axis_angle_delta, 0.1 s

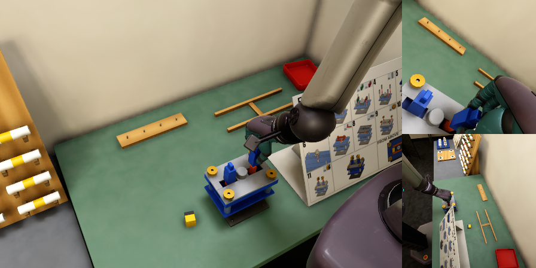R 396 -2 167, 0 0 -100, 98 -22 0, 7, tips 16 31 124, 16 61 125, 6 45 63, -10 43 56, -22 42 51. Camera 65 433 807, 53 -43 -73, -63 -78 0

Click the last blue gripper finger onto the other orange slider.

position: 0.0 0.0 -0.8; rotation: -0.39 -0.92 -0.03 0.1; gripper: 0.0; thumb: 0.3 2.3 -0.8; index: 0.4 -2.1 -0.8; middle: 0.0 0.0 0.0; ring: 0.0 0.0 0.0; little: 0.0 0.0 0.0
